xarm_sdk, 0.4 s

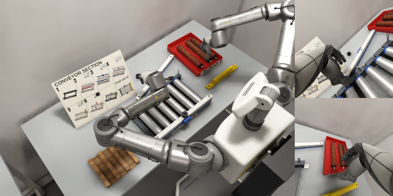R 559 -314 214, 0 -1 -100, 84 -54 1, 39, tips 14 23 134, 25 79 136, 7 78 135, -11 79 131. L 620 55 154, 8 -3 -100, -97 22 -9, 50, tips 13 -18 134, 24 -84 135, 6 -84 135, -11 -84 132. Base. Camera -102 595 1303, 47 -34 -82, -62 -79 -3
right.set_servo_cartesian([558.5, -314.4, 213.6, 179.7, 0.1, 57.0])
right.set_gripper_position(321)
right.move_thumb(14.0, 22.8, 134.4)
right.move_index(25.3, 78.6, 135.6)
right.move_middle(6.8, 77.8, 135.4)
right.move_ring(-11.2, 78.7, 131.2)
left.set_servo_cartesian([620.0, 55.1, 154.3, -175.0, -0.9, -102.6])
left.set_gripper_position(410)
left.move_thumb(13.2, -17.6, 133.9)
left.move_index(24.3, -83.7, 135.4)
left.move_middle(6.4, -83.9, 135.0)
left.move_ring(-11.2, -84.2, 131.5)
base.move(0.0, 0.0, 0.0)

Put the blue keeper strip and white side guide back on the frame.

right.set_servo_cartesian([558.7, -315.9, 211.5, 179.8, 0.2, 57.0])
right.set_gripper_position(322)
right.move_thumb(13.6, 22.5, 134.3)
right.move_index(25.3, 79.3, 135.6)
right.move_middle(6.8, 78.6, 135.5)
right.move_ring(-11.2, 79.5, 131.2)
left.set_servo_cartesian([696.0, -21.7, 152.2, -175.5, -0.2, -77.4])
left.set_gripper_position(409)
left.move_thumb(12.9, -17.5, 133.8)
left.move_index(24.3, -83.6, 135.4)
left.move_middle(6.3, -83.8, 135.0)
left.move_ring(-11.2, -84.8, 131.5)
